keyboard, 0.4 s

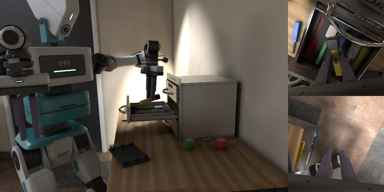R -323 208 548, 1 100 -1, -96 0 -28, 22. L 26 224 1089, -8 100 0, 63 5 -77, 22. Base. Camera 417, -1 20 98, 100 4 0

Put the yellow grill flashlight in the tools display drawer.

L> d3 f14 s74 k3 e26 j3 x11
